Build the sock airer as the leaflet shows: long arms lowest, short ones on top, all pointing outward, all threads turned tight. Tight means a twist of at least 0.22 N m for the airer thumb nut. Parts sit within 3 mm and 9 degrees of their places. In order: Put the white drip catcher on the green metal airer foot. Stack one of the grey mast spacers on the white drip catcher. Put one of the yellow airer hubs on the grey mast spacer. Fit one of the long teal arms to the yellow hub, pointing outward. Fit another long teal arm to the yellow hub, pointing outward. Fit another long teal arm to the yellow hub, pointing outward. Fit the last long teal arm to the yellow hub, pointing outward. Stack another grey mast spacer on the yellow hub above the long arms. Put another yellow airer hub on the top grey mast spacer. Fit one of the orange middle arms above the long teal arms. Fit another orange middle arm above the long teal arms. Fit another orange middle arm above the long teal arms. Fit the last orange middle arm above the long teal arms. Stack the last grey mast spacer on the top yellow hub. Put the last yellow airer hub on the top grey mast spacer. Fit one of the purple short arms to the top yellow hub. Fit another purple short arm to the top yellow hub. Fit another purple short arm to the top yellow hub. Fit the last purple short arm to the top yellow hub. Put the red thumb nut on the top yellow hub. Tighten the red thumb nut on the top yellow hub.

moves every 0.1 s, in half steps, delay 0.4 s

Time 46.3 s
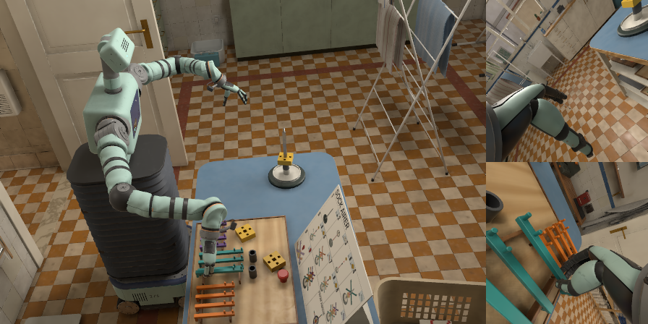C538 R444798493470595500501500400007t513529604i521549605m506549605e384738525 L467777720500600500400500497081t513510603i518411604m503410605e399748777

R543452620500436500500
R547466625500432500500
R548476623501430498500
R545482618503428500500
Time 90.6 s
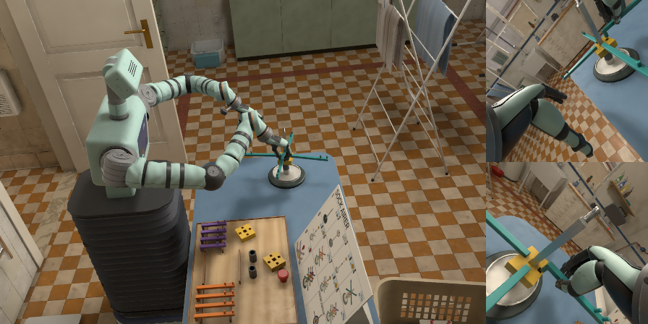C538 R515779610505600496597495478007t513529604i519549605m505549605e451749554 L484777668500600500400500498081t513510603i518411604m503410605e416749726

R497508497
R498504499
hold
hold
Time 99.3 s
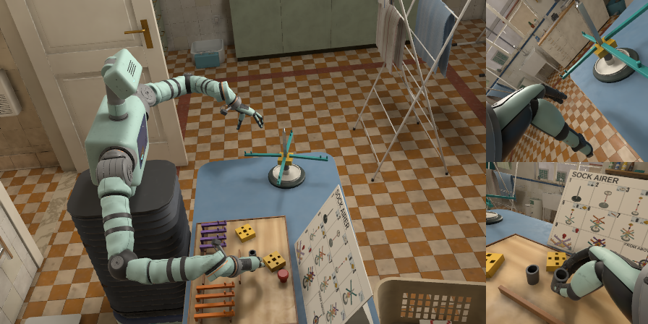C538 R481797497499583556600500502019t513523604i520555605m505553605e386766480 L484777668500600500400500498081t513510603i518411604m503410605e416749726

R514434564
R524426590t502519494i498489497e536474494
R529426602497500500500t502520493i498488496m499491496e550476500
R531430607t502521493
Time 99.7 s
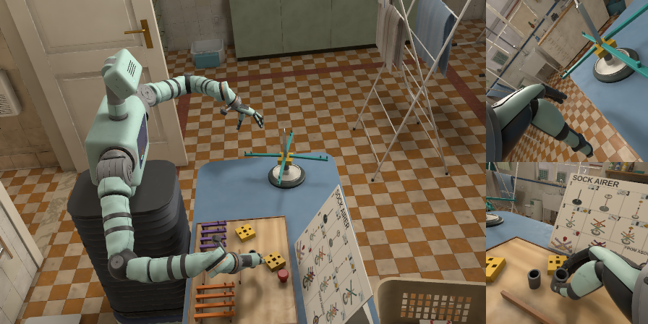C538 R482792500499583556600500502018t513523604i521555605m505553605e386764479 L484777668500600500400500498081t513510603i518411604m503410605e416749726

R532434608498498499500t502520493
R532438608498498499500t503519494m500492497
R534440609498500499500e584484531
R536442610498500499500e590488542
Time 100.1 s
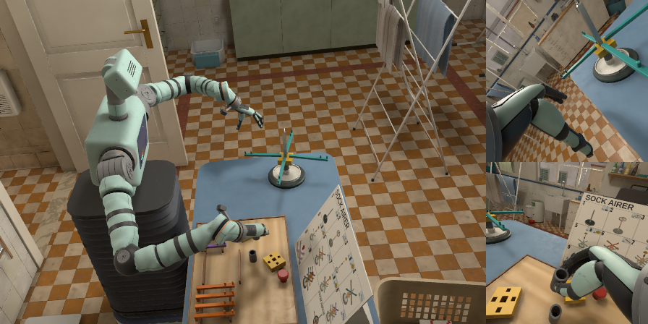C538 R489776524498584554600501502018t512524604i521554605m505553605e396758478 L484777668500600500400500498081t513510603i518411604m503410605e416749726

R537444612498500499500t503518495e596486551
R537444612498500499500t503517495i497489497m500493497e595482561
R539446613498500499500t503516495e593478570
R537448614497500500500i498490497m500494498e590476580
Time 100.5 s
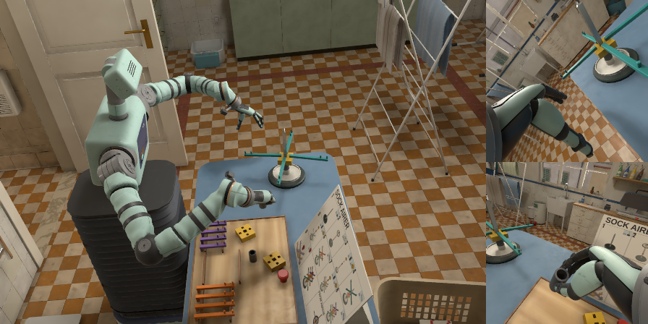C538 R496765545498585553600501503017t512523604i521554605m505553605e414753484 L484777668500600500400500498081t513510603i518411604m503410605e416748726

R537452614t503515496
R540452614498500499500t503514496m500495498
R540456614497500497500
R539458616t502513496i498491497
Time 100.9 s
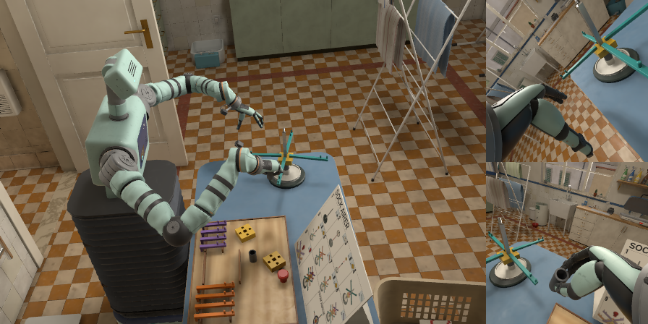C538 R506753572497586551600501503018t512523604i520555606m505552605e434748499 L484777668500600500400500498081t513510603i518411604m503410605e416749726

R538462617m500496498
R536468613498500499500
R526478597t502515496i498490497m500495498
R515488575500502497500t502517495i498489497
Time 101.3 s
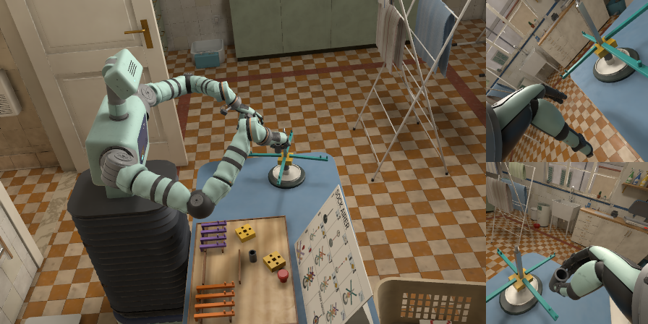C538 R514745594497587549600501503018t513523604i521555606m505552605e448740520 L484777668500600500400500498081t513510603i518411604m503410605e416748726

R506496549t502518495m500494498
R498500527i498489496
R495502512t502514496i498490497m500495498
Rt502510497i498491497m500496498
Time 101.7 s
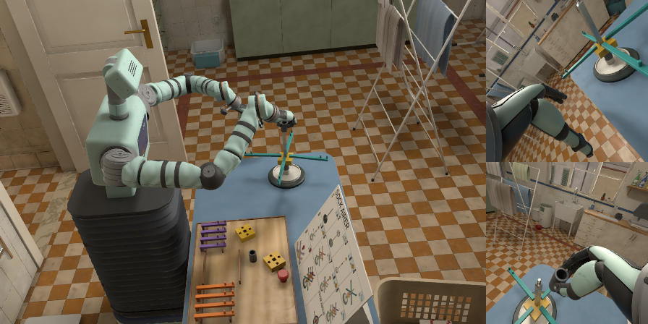C538 R520741616497587548600502503018t513523604i521555606m505552605e454733540 L484777668500600500400500498081t513510603i518411604m503410605e416748726

hold
Rm500497499
Rt501512497
Rt501514496m500497499
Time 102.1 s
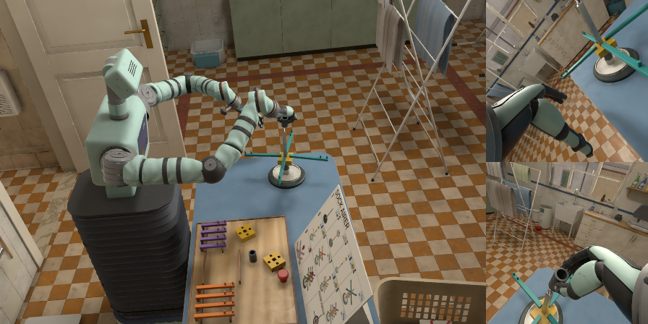C538 R520742620498587548600501502018t513523604i521555606m505553605e454733544 L484777668500600500400500498081t513510603i518411604m503410605e416748726

R497496495i498491497
hold
R497498495
hold
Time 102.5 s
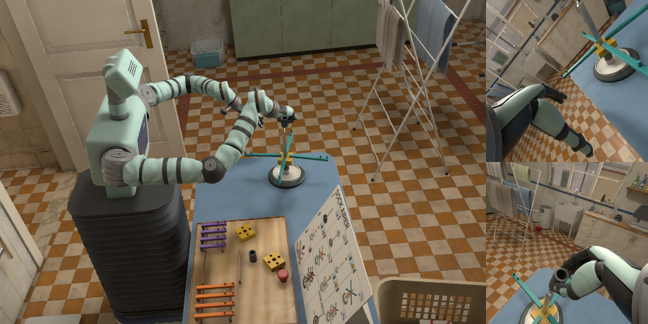C538 R520742620498587549600501502018t513523604i520554605m505552605e454733544 L484777668500600500400500498081t513510603i518411604m503410605e416748726

Rt502514496m500496498
hold
R495498503493500499500
R488502514478500495500i499490497
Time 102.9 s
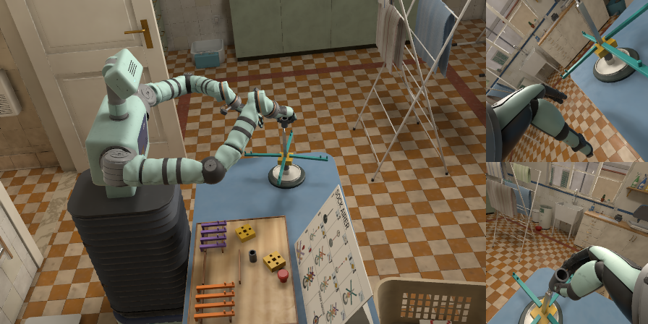C538 R520742619498587549600501502018t512523604i520555605m505552605e454733543 L484777668500600500400500498081t513510603i518411604m503410605e416748726

R487508518474500494500
R491512511
R496514502
R498518496
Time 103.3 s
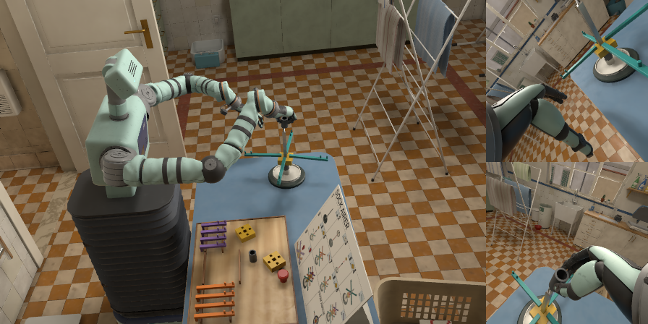C538 R519742620500591542600499502018t512523604i520555605m505552605e454731546 L484777668500600500400500498081t513510603i518411604m503410605e416748726

R497520495
R497522497
R497524500
R496528499
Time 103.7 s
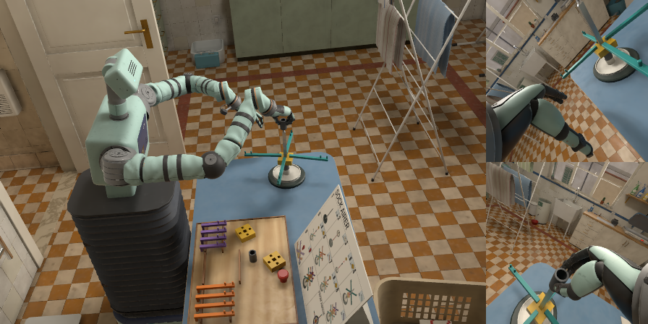C538 R519746622501593536600498502018t512523604i521554605m506553605e454732547 L484777668500600500400500498081t513510603i518411604m503410605e416748726

R497534497
R498542496
R498556496
R497568497
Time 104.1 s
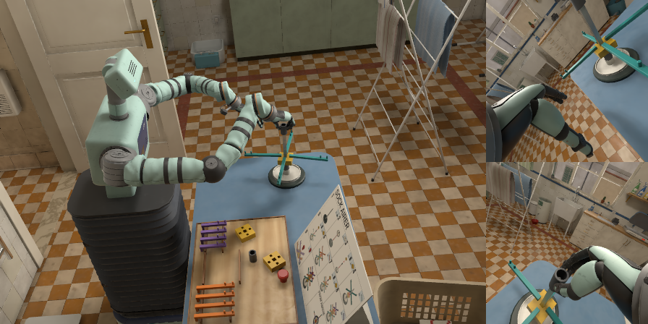C538 R519753622501593536600498502018t512523604i521554605m506553605e454736546 L484777668500600500400500498081t513510603i518411604m503410605e416748726

R497572497
R497566497
R497556497t503514496m500496499
R497540497
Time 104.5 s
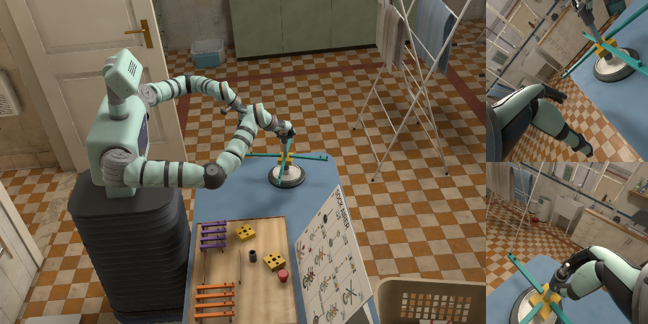C538 R519765622501593536600498502018t512523604i521554605m506552605e453743545 L484777668500600500400500498081t513510603i518411604m503410605e416748726

R497522497
hold
hold
hold
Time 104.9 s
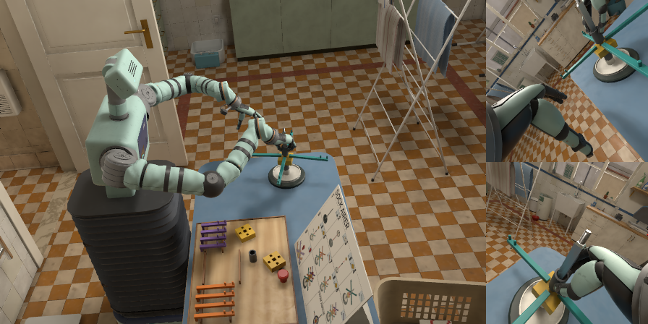C538 R519778622501593536600498502018t513523604i521554605m506552605e451750545 L484777668500600500400500498081t513510603i518411604m503410605e416748726

Rt501508498i498494498m500498499
Rt500501500i500499500m500499500
Rt500499500i500501500m500501500
Rt500498500i500502500m500502500
Rt500498500i500502500m500503500
R497494497t500498500i500503500m500503500
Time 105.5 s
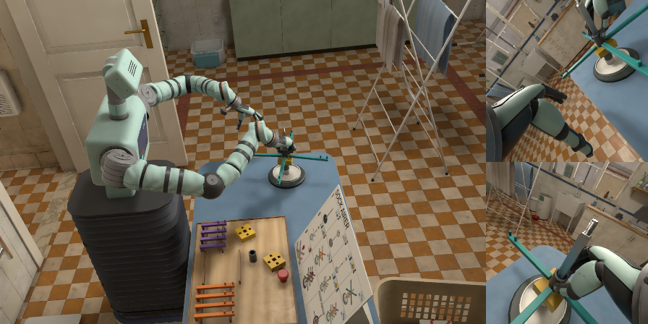C538 R519779622501593536600498502019t513522604i520555605m506552605e451751545 L484777668500600500400500498081t513510603i518411604m503410605e416748726

R498486493t500493500i500507500m500510500
R498476490t500494500i500507500
R496464486i499506500m500508500
R494460482t499500500i499501500m500502500
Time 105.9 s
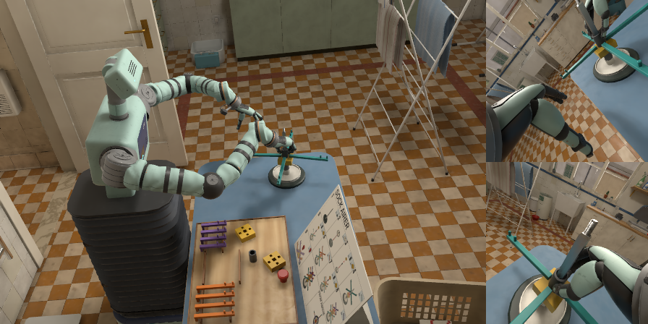C538 R519779622501593536600498502023t513520604i521557606m506555605e451751545 L484777668500600500400500498081t513510603i518411604m503410605e416749726

R490466468t500496500i499505500m500505500
R483476455t500490500i500510500m500510500
R473486436500498500500t500485500i500515500m500515500
R464494418500496500500t500486500i500513500m500513500
